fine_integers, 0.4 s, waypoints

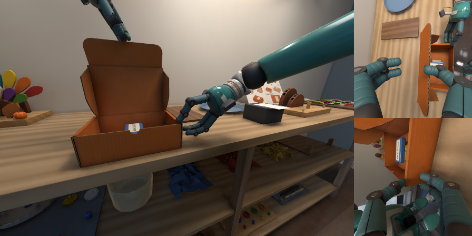R 510 -25 967, -18 82 -55, 36 -46 -81, 29, tips 0 -24 146, 12 22 146, -12 23 146. L 595 146 1190, 39 -38 -84, -90 -33 -27, 40, tips 0 28 126, 12 -29 130, -12 -30 130. Base. Head 0 17. Camera 199 -1 1080, 96 0 -29, 0 -100 0
51035,-2478,96718,-20913,-4978,-204,2920,0,-2373,14570,1152,2249,14635,-1151,2265,14633,59489,14641,119027,23586,-17726,8678,4025,0,2804,12595,1151,-2909,13013,-1151,-2953,13042,0,0,0,-16,2997

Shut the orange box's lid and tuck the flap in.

51168,-2440,96446,-21065,-4968,-166,1481,0,-1965,14515,1151,2313,14644,-1152,2329,14643,59201,14676,113813,23712,-17846,8570,6269,0,4614,13690,1151,-3461,13456,-1152,-3489,13486,10,9,-4,12,3012
